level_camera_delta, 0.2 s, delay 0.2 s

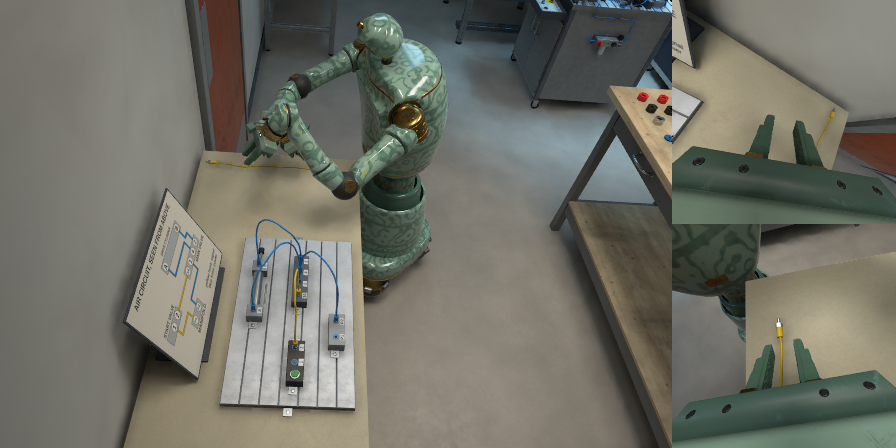R -1 1250 1454, 62 78 6, 8 1 -100, 28. L -199 1119 1284, -59 80 -3, -26 -15 95, 28. Base. Camera 1324, 6 74 67, 100 -8 0

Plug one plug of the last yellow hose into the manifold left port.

R530532508501508476500 L500500500 B500500500
